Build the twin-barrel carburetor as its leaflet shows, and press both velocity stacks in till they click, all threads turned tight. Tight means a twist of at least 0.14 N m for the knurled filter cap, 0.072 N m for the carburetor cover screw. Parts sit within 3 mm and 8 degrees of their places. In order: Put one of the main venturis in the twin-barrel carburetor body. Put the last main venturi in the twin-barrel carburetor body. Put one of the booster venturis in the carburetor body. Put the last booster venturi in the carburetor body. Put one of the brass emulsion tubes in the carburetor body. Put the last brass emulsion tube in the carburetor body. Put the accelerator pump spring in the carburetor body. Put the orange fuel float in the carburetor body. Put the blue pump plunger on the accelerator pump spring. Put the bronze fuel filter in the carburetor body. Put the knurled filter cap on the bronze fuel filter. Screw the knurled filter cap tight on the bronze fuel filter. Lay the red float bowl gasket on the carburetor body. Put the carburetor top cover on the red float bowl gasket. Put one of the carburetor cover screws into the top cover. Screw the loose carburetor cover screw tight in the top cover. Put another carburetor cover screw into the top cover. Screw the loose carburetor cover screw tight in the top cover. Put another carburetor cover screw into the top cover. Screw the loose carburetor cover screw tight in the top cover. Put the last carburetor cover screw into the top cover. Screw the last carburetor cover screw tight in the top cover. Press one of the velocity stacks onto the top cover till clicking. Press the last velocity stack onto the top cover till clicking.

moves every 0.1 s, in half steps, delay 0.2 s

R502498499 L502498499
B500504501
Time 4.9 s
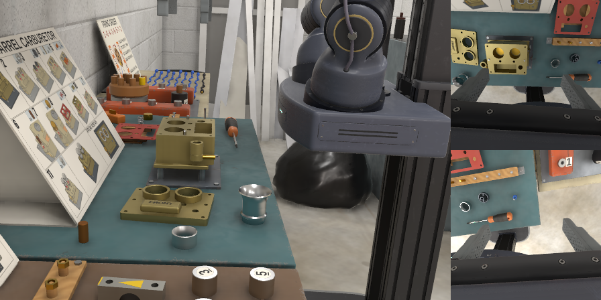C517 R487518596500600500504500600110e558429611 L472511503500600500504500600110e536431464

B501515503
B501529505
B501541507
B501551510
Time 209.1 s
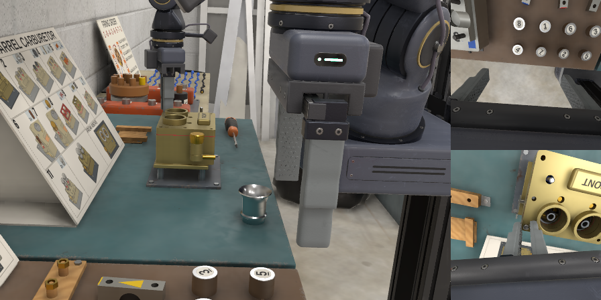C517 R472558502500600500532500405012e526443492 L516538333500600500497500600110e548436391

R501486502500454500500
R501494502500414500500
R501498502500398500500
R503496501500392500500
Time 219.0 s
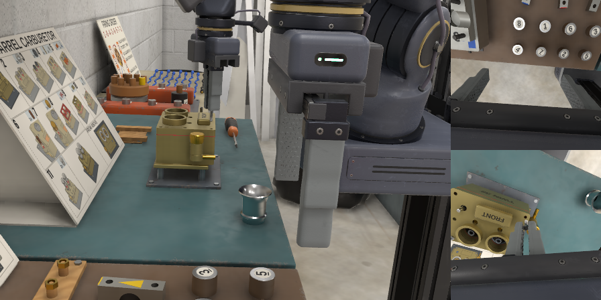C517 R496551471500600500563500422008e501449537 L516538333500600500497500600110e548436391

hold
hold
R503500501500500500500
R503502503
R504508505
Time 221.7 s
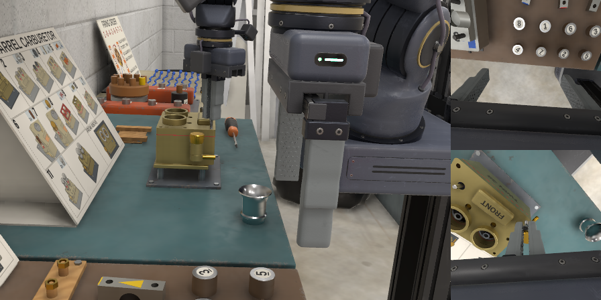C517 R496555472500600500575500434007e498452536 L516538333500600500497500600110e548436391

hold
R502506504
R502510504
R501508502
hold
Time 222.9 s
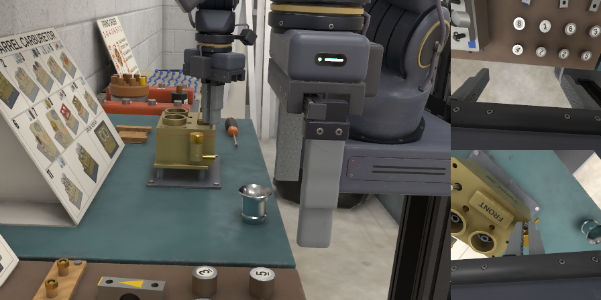C517 R496557472500600500576500434007e497453535 L516538333500600500497500600110e548436391

R501504502
hold
hold
hold
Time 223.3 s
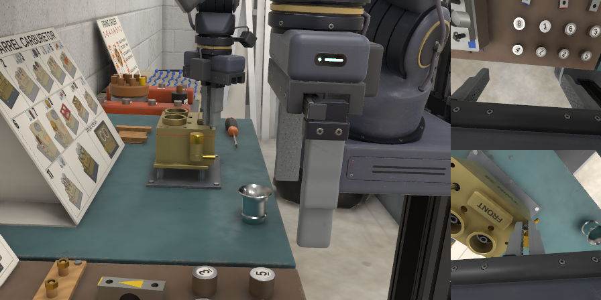C517 R496559472500600500576500434007e497454535 L516538333500600500497500600110e548436391

R503500503
R503502501
R501504502
R503502501
R503504501
hold
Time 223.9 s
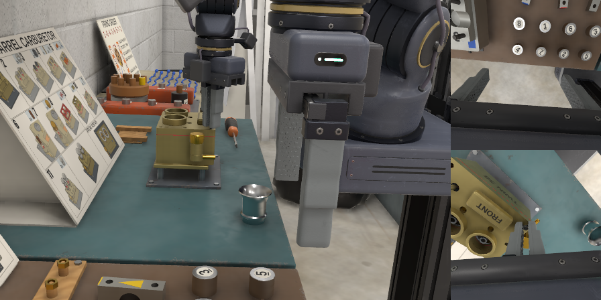C517 R496559472500600500575500434008e496454535 L516538333500600500497500600110e548436391

hold
R503504501498544501500
R503504501498590501500
R503504501500608500500
R503504501500610500500
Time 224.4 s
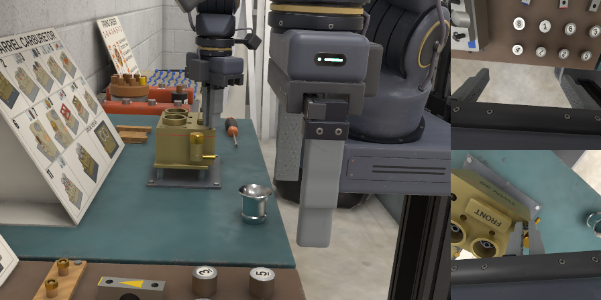C517 R496559472500600500550500414008e499451533 L516538334500600500497500600110e548436391

R503504501500610500500
R503504501500610500500
R503504501500608500500
R503504501498610501500
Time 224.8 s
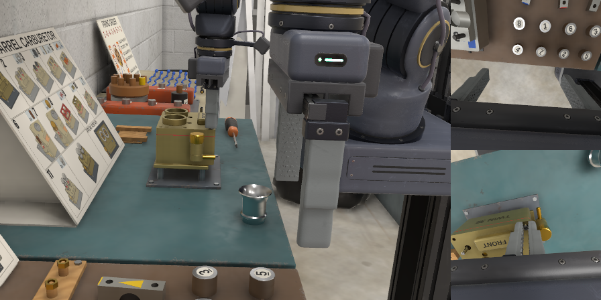C517 R496559472500600500471500404008e504446528 L516538333500600500497500600110e548436391

R503504501498608501500
R503504501500608500500
R503504503500610500500
R503504503500610500500e530484464
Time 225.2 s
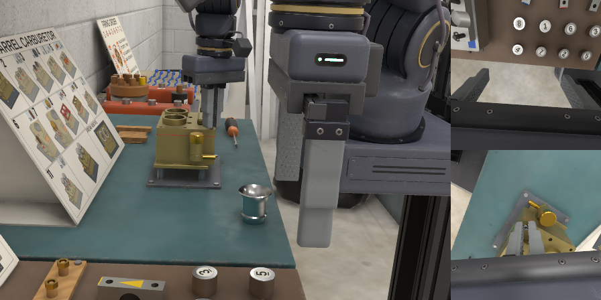C517 R496559472500600500410500457008e510442522 L516538333500600500497500600110e548436391

R503504503499608498500
R503504503500610500500
R503504503500608500500
R503502503500610500500
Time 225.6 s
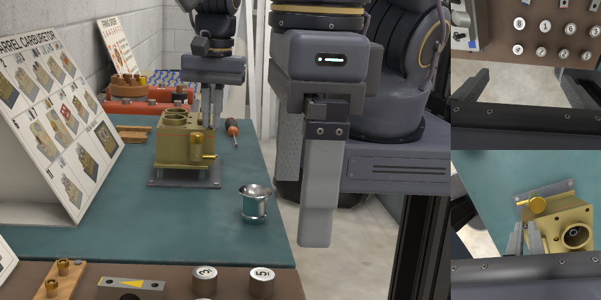C517 R496559472500600500407500536008e517438515 L516538333500600500497500600110e548436391

R503502503500608500500
R503502503500610500500
R503502503500610500500
R503502503500610500500
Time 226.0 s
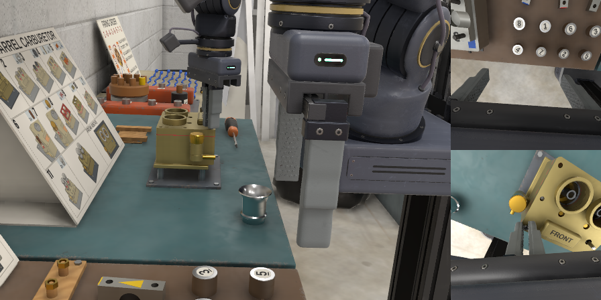C517 R496559472500600500463500593007e523437509 L516538333500600500497500600110e548436391

R503502503500608500500
R503502501500608500500
R503502501500610500500
R503502501498608501500
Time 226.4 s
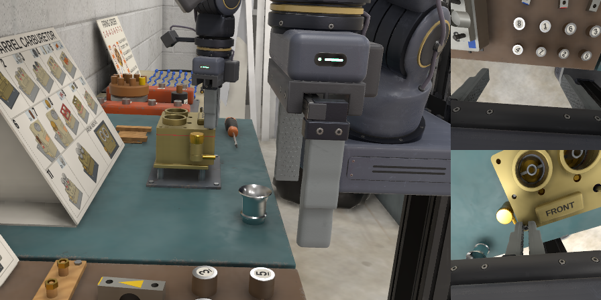C517 R496559472500600501544499590007e530436501 L516538333500600500497500600110e548436391

R503502501498610501500
R503502501500608500500
R503502501500610500500
R503502501500608500500
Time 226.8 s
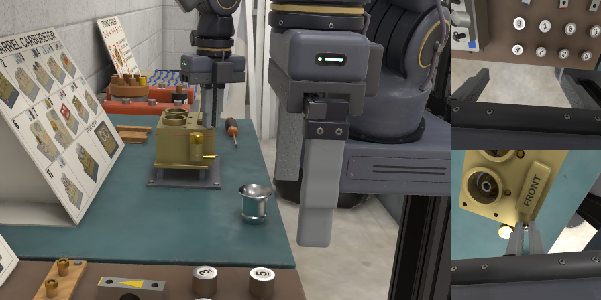C517 R496559472500600500596500529007e537437493 L516538333500600500497500600110e548436391

R503502501500608500500
R503502501500610500500
R503502501501608502500
R503502501501600502500
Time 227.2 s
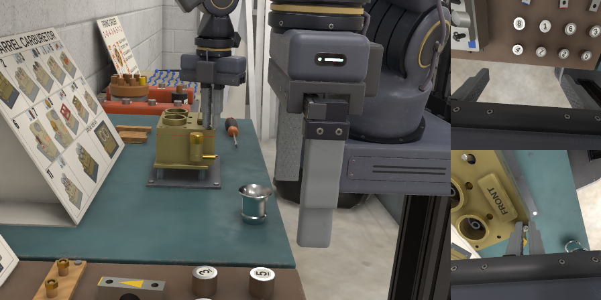C517 R496559472501600500586499449007e545440485 L516538333500600500497500600110e548436391

R503502501500564500500
hold
hold
hold
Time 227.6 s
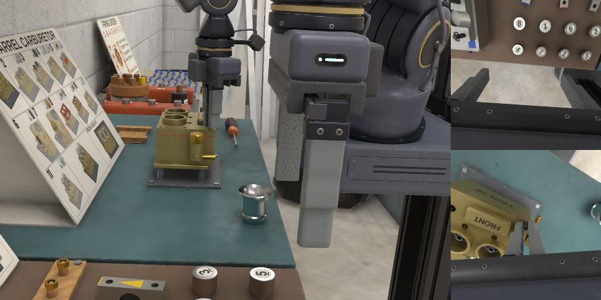C517 R496559472500600500553500415007e549443480 L516538333500600500497500600110e548436391

R503502501500500500510
R503502501500500500507
hold
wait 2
R501500502
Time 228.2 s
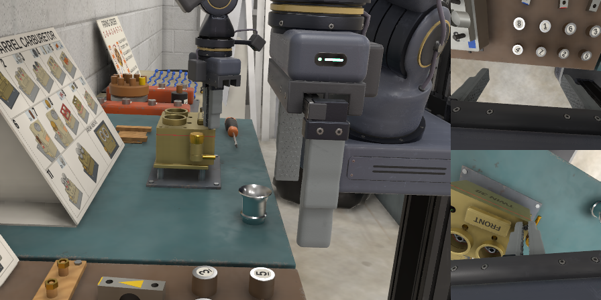C517 R496559472500600500553500415014e549444479 L516538333500600500497500600110e548436391

R501498502
R501496502
R503496501500476500500
R503498501500432500500
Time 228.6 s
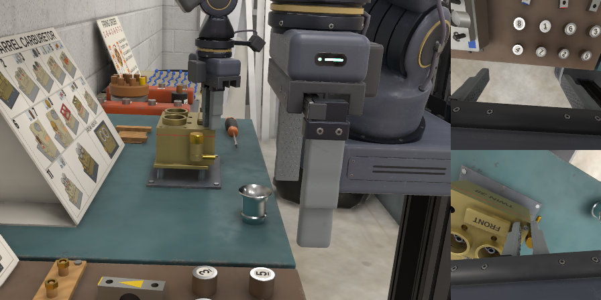C517 R496559472500600500553500415014e549444479 L516538333500600500497500600110e548436391

R502498504500402500500
R501498502498392501500
R503500501498394501500
R503500501500392500500
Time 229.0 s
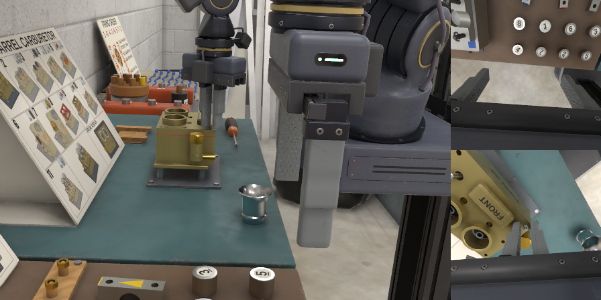C517 R496559472500600500593500464014e543440486 L516538333500600500497500600110e548436391

R501498502500392500500
R501498502500392500500
R503498503500394500500
R503498501500394500500
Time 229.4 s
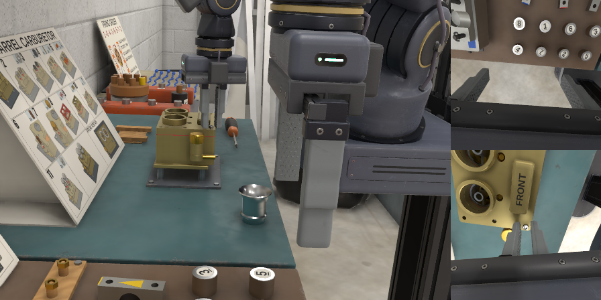C517 R496559472500600500589500545014e536437495 L516538333500600500497500600110e548436391

R501500502500394500500
R501500502500394500500
R501498502500394500500
R503498501500394500500
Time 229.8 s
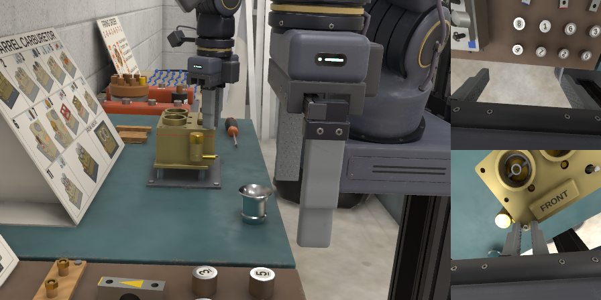C517 R496559472500600500528500596014e529436503 L516538333500600500497500600110e548436391

R503500503500394500500
R502500504500392500500
R501498502500394500500
R503498501500394500500
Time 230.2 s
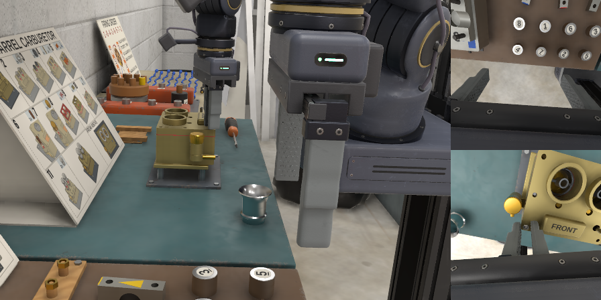C517 R496559472500600500448500585014e522437510 L516538333500600500497500600110e548436391

R503500501500394500500
R501500502500394500500
R501500502500394500500
R503500501500394500500
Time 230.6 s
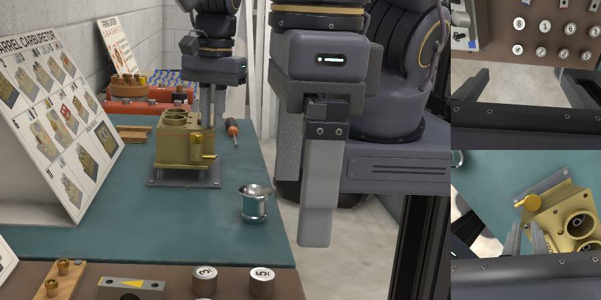C517 R496559472500600500402500520014e515439517 L516538333500600500497500600110e548436391

R503500503500392500500
R502498504500392500500
R501498502500392500500
R503500501500392500500
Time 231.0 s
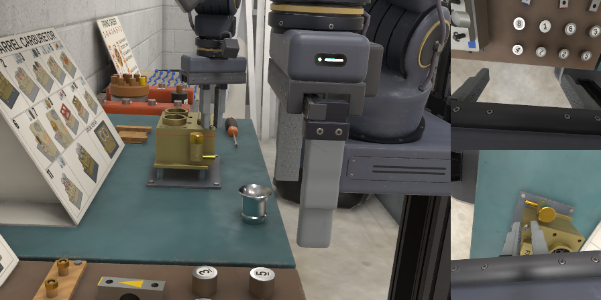C517 R496559472500600500418500442014e508443523 L516538333500600500497500600110e548436391

R503500501500392500500
R503500501500392500500
R501498502498394501500
R502498504498392501500
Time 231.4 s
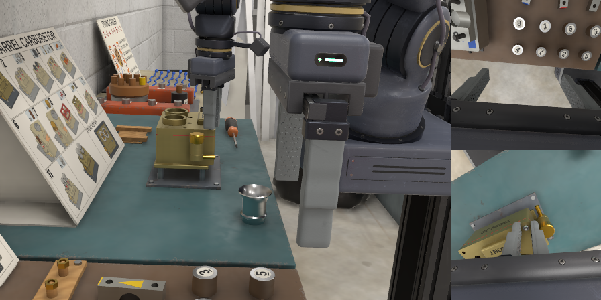C517 R496559472500600500487500401014e502447529 L516538333500600500497500600110e548436391

R502500504500392500500
R503500501500394500500
R502500499500418500500
R501498502500458500500
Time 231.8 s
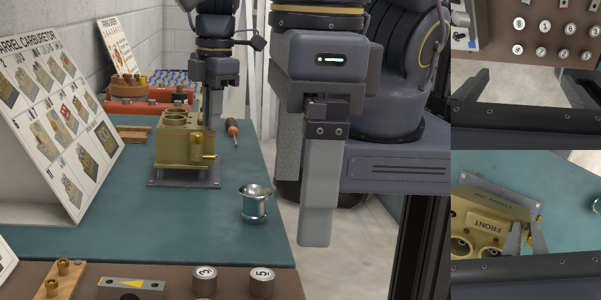C517 R496559472500600500563500423014e497453534 L516538333500600500497500600110e548436391

hold
hold
R503500501
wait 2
R503500503
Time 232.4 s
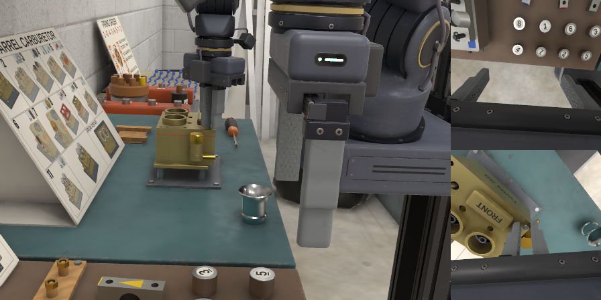C517 R496559472500600500577500436014e496454535 L516538333500600500497500600110e548436391

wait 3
R501500502500500500486
hold
R503498501
R503498501
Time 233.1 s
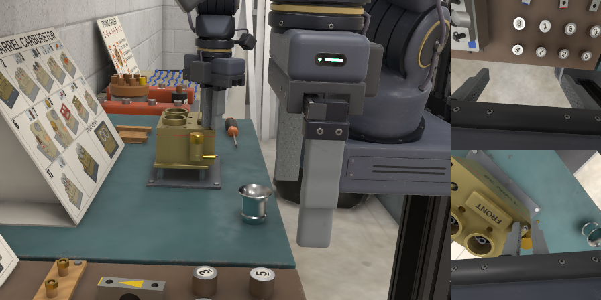C517 R496559472500600500577500436014e496454535 L516538333500600500497500600110e548436391

hold
hold
R503498501500524500500
R503498501500568500500
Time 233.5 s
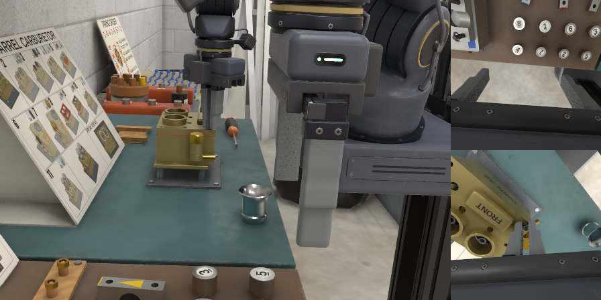C517 R496559472500600500576500436008e496454535 L516538333500600500497500600110e548436391

R503498501498598501500
R503498501500606500500
R503498501500606500500
R503498501500610500500
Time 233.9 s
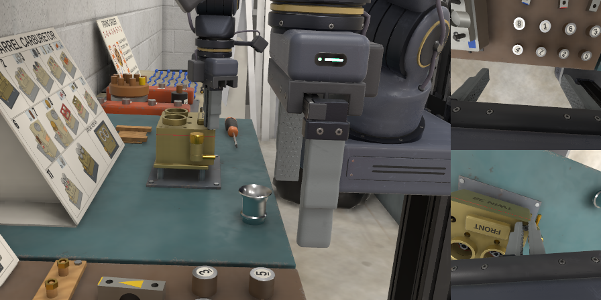C517 R496559472500600500523500403008e500450531 L516538333500600500497500600110e548436391

R503498501500608500500
R503498501500608500500
R503498501500608500500
R503498501500606500500
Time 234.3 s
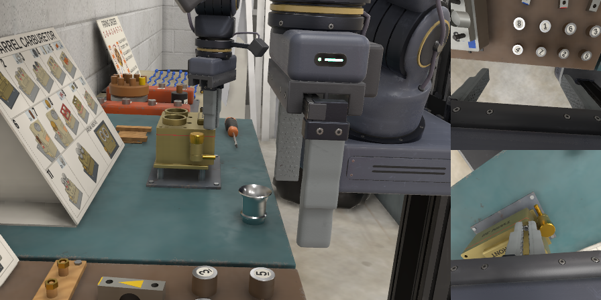C517 R496560472500600500443500418008e506445526 L516538333500600500497500600110e548436391

R503498501500608500500
R503498503500608500500
R503498503500608500500
R503498503500608500500
